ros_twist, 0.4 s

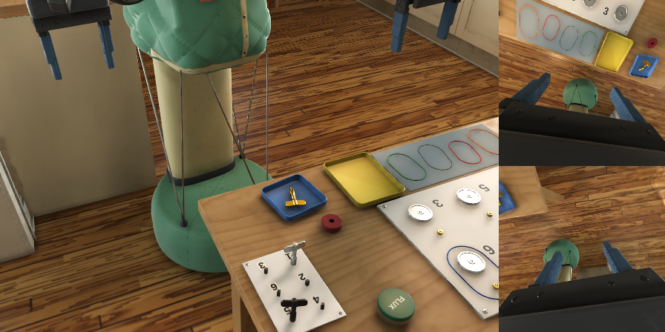R 564 -463 296, 0 0 -100, -2 -100 0, 74. L 714 139 275, 0 0 -100, 0 -100 0, 110. Camera 1303 -560 628, -69 38 -61, 48 88 0

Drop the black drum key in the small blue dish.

right_twist: {linear: {x: 0.181, y: 0.068, z: -0.081}, angular: {x: -0.01, y: 0.00, z: -0.20}}
right_gripper: {position: 0.060}
left_twist: {linear: {x: 0.003, y: -0.002, z: -0.001}, angular: {x: 0.00, y: 0.00, z: 0.00}}
left_gripper: {position: 0.110}
